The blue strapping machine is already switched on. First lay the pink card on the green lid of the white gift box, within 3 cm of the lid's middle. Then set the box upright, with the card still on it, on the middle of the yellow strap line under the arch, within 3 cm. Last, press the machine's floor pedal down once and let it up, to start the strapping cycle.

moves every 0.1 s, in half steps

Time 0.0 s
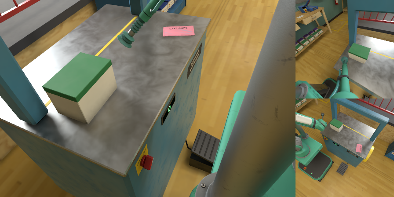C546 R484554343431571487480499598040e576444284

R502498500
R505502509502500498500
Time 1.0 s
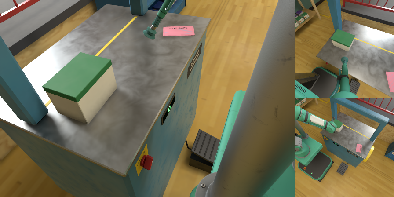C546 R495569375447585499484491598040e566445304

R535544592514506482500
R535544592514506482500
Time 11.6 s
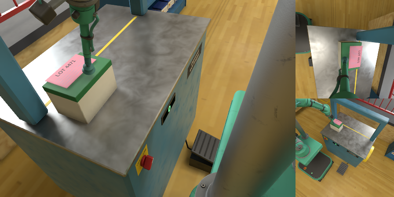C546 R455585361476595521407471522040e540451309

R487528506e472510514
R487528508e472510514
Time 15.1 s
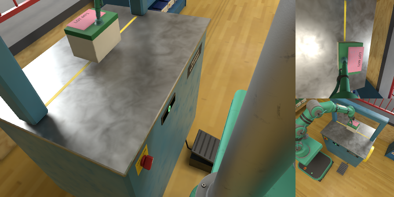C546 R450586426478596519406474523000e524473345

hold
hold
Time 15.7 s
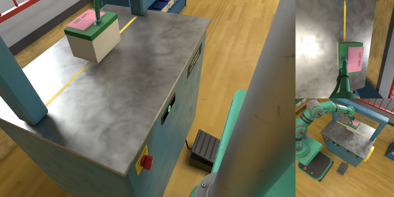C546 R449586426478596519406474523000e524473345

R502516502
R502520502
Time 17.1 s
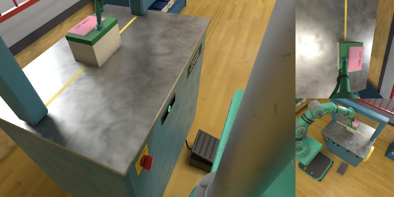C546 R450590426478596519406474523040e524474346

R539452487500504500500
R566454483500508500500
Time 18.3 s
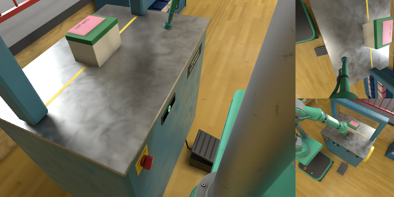C546 R511588416481595525417471547040e555453330

R607532485500516500500
R603540488500514500500
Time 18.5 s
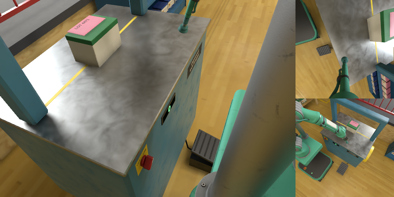C546 R523592415482595526420470552040e559453329

R598552491500514500500
R591564489500514498500
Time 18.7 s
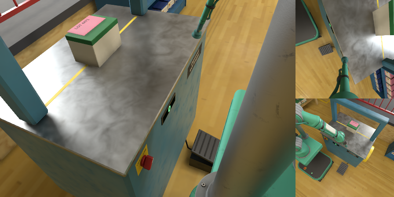C546 R534597414482595527423470556040e562454330

R582574491500512498500
R570582494500512500500e516536544
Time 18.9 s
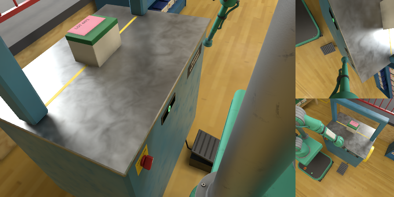C546 R543606413484595527425470560040e565457333

R558586496502512500500e515542550
R546588498502510500500
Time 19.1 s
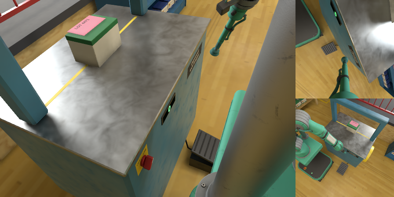C546 R549615413484595528428470563040e567462339

R536590499502506500500
R526592500502506500500
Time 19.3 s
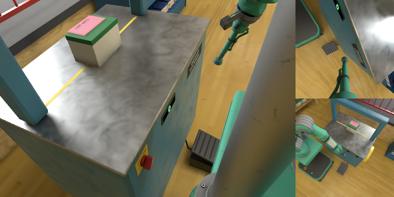C546 R553626413485595528430470565040e568470343

R518596500502506498500
R510600503502504498500
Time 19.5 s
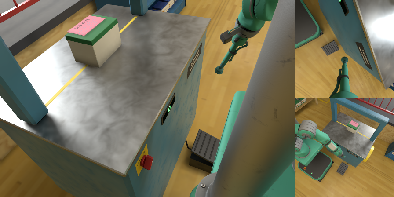C546 R555637413486595528431470566040e569479346

R506604503502504500500
R505602505502504502500
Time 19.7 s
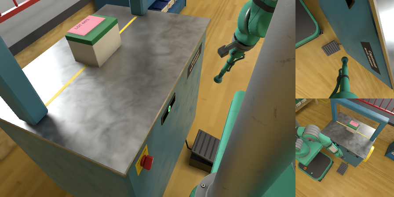C546 R556649413486595528432470567040e569490348

R503602506502504502500e498590531
R503606506502504500500
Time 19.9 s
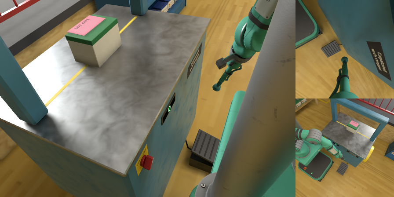C546 R556658414486595528433470568040e569499350

R503624508502506500500
R502626502
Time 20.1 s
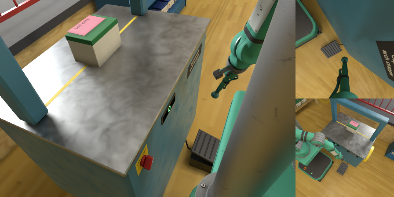C546 R557672414487595528434471569040e569511354

R503602506504504499500
R503590506
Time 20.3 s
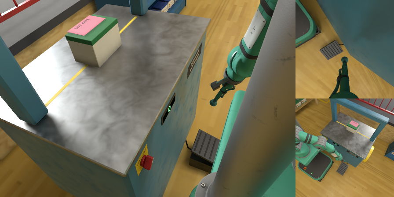C546 R557684415487595528435470570040e569523354

R503586506
R503580506502504502500
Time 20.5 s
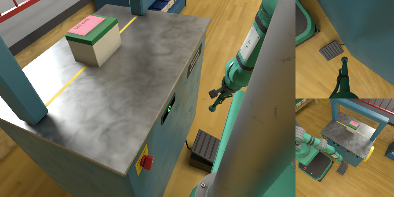C546 R557694415488595529435470570040e569533355

R501574504
R501570504
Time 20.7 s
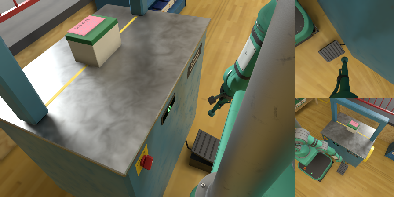C546 R557703416487595529437470571040e569542355

R503570504504502499500
R503568504504504499500
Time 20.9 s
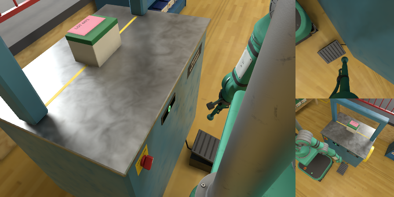C546 R557711416488595529437470572040e569550355

R501566504
R501566506502502500500
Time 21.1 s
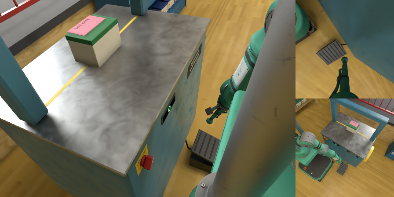C546 R558718417488595530438470572040e569558354

R503566504500502500500
R502564502
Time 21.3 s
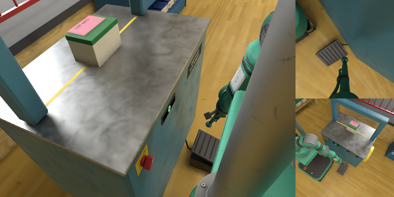C546 R558726417488595529438470573040e569565355

R502556502502502502500
R502546502
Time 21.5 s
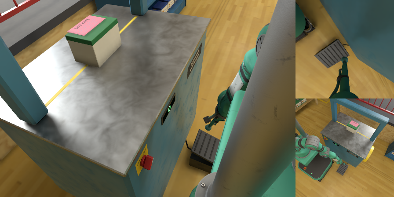C546 R558733417488595530439470573040e569572355

R500530502502502500500
R500512502e497510508
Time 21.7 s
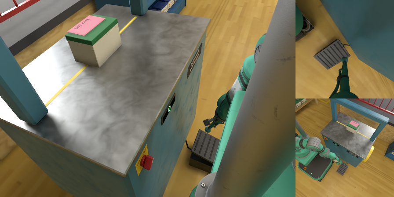C546 R558737417488595530439469573040e569576355

Re497498510
hold
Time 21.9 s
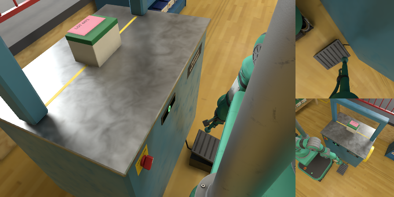C546 R558737418489595530439469573040e569576356

hold
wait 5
R500500498
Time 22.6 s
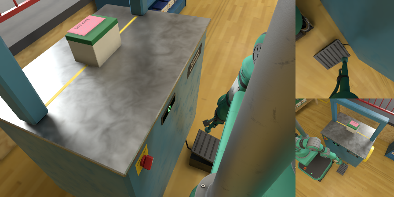C546 R558737417489595530439469573040e569576356

R500512498e500514500
R500528500e500530502
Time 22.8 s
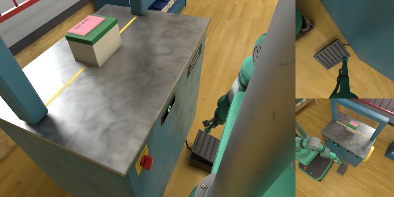C546 R558738418489595531439469573040e569577356

R502542498e500544500
R502550498e500552500
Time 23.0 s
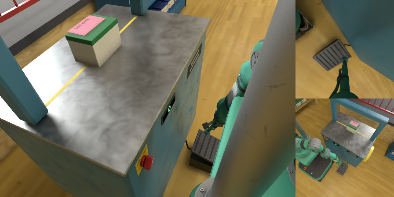C546 R558743417489595530439469573040e569582356

R500554500e500556500
R500548500e500550500
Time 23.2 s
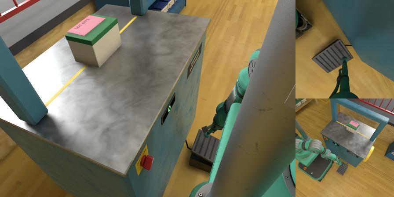C546 R558750417489595530439469573040e569588356

R500540500e500544498
R500538500e500542498
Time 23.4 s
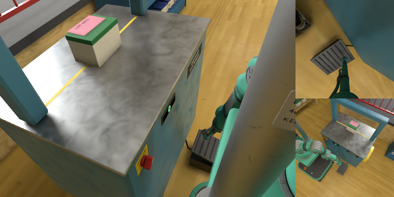C546 R558754417489595530439469573040e569593356

R500538500e500540500
R500532500e500534500
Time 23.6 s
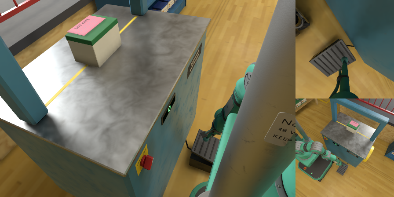C546 R558759417489595530439469573040e569598356

R500520500e500524500
R500508500e500508500
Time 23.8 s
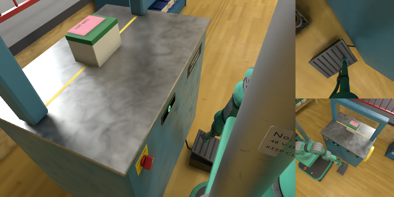C546 R558762417489595530439469573040e569600356

Re500502500
hold
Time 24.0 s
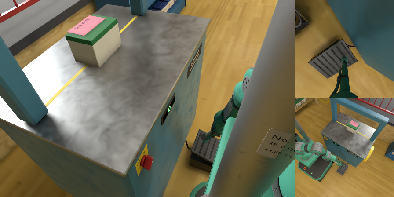C546 R558762417489595530439469573040e569601356

hold
R496514501
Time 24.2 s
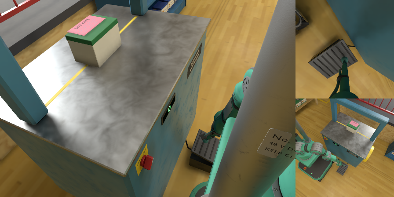C546 R558762417489595530439469573040e569601356

R490530501
R486544504
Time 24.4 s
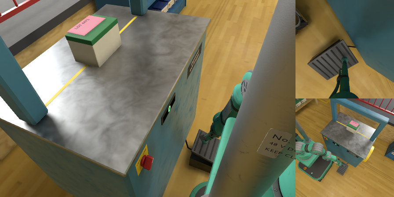C546 R557765417489595530439469573040e568604357

R485552508
R487552506
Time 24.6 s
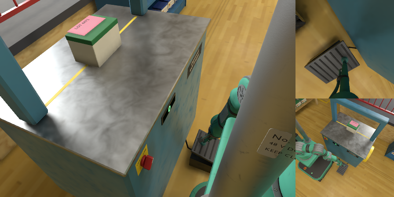C546 R555771418489595530439469573040e567610358

R491546505
R492546503
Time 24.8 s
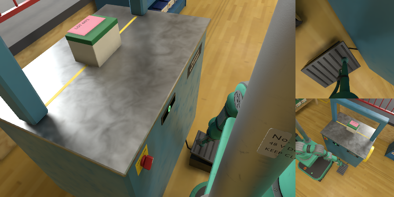C546 R554776419489595530439469573040e566615358

R492546503
R494544501
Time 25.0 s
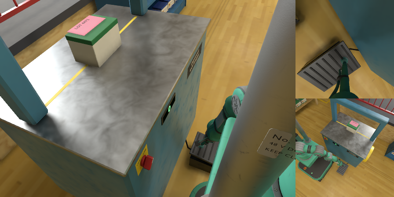C546 R553781420489595530439469573040e566620359

R494536501
R497524496
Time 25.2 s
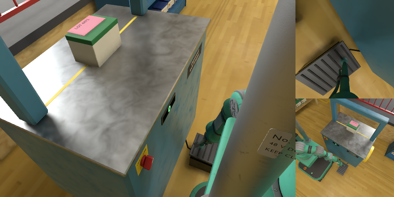C546 R553785421489595530439469573040e565624359

hold
hold
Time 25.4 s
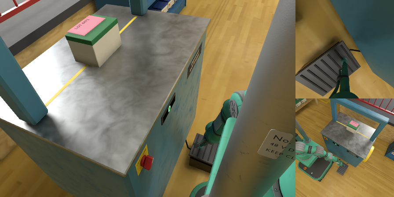C546 R553785421489595530439469573040e565624359

hold
hold
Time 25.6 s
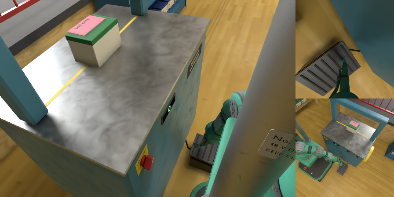C546 R553785421489595530439469573040e565624359

hold
hold
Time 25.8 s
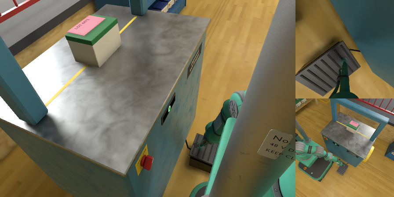C546 R553785421489595530439469573040e565624359

hold
hold
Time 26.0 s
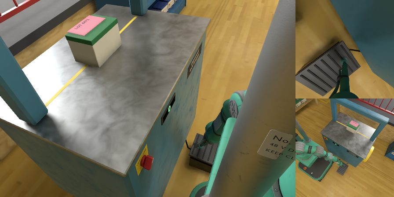C546 R553785421489595530439469573040e565624359

hold
hold
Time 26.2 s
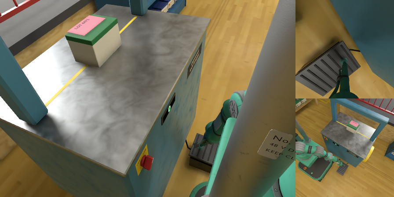C546 R553785421489595530439469573040e565624359

hold
hold
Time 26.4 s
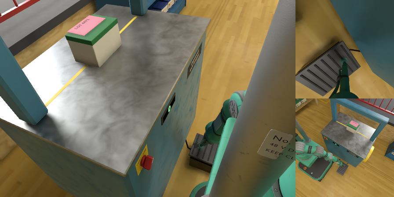C546 R553785421489595530439469573040e565624359

hold
hold
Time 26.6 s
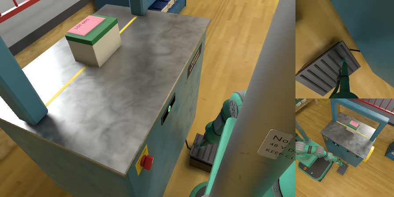C546 R553785421489595530439469573040e565624359

hold
hold
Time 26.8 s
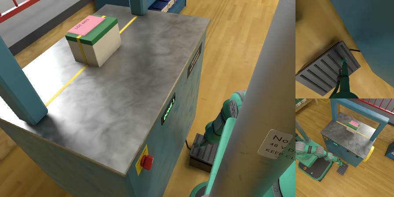C546 R553785421489595530439469573040e565624359

hold
hold
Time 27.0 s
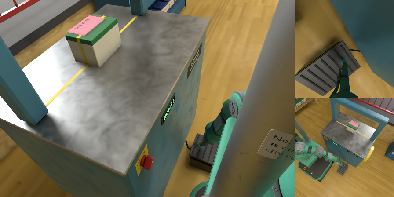C546 R553785421489595530439469573040e565624359

R501498494
R503484492
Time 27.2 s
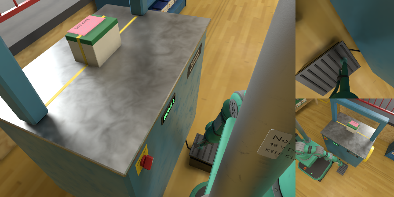C546 R553784421489595530439469573040e565624359

R507468491
R509456489
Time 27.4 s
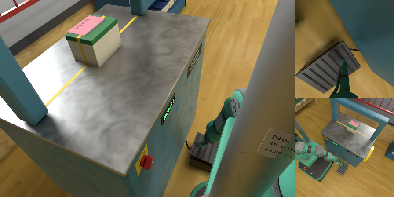C546 R553781420489595530439469573040e566620358

R509448489
R507444491
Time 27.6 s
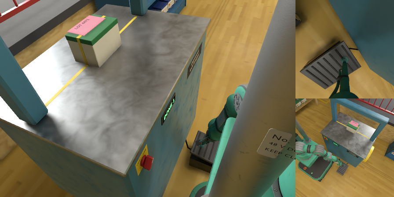C546 R554776419489595530439469573040e566615357

R505440491
R505436491
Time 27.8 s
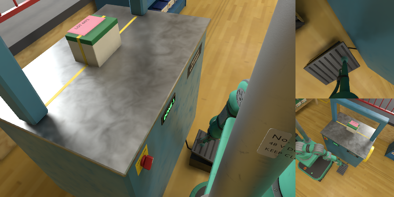C546 R555769418489595531439469573040e567609356

R507434491
R507434489
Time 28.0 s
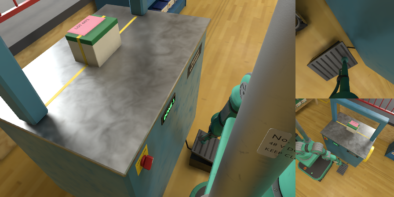C546 R556762417489594531439469573040e567602354

R504436487
R503444490
